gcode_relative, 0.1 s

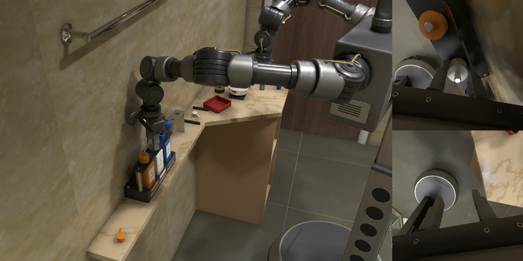R 467 -29 1012, 0 0 -100, 69 -72 0, 52. L 587 523 961, 1 0 -100, 94 -35 1, 33. Base. Camera -192 1318 1743, 50 -67 -55, -80 -60 0

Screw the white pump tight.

T2 G91 G1 X-0.3 Y-0.3 Z0.4 A0.1 B0.1 C0.4 S23.0
